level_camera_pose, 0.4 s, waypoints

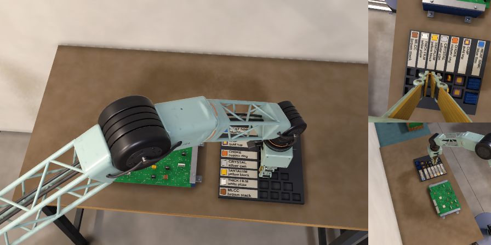R 266 1309 553, 0 100 0, 8 0 100, 7. Base. Camera 2223, -1 87 49, 100 1 0
R567827388500600500508500600007 B500500500

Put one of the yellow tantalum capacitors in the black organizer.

R567831388500600500508500600000
